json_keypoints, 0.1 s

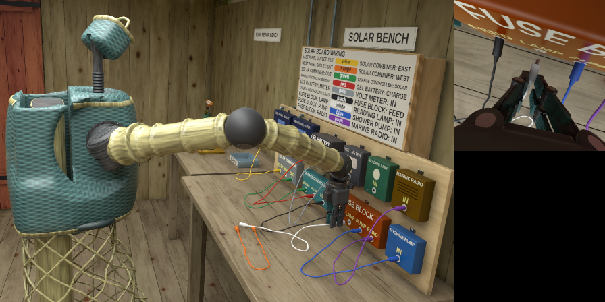R 849 -457 89, 12 10 -99, -7 -99 -10, 14. Base. Camera -95 -1675 726, 36 90 -26, 93 -36 5
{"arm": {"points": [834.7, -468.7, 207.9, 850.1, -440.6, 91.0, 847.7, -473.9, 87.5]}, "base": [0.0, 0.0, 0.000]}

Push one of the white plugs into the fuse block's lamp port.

{"arm": {"points": [843.0, -468.3, 207.2, 858.1, -447.0, 89.7, 856.7, -466.8, 87.6]}, "base": [0.1, 0.0, 0.000]}
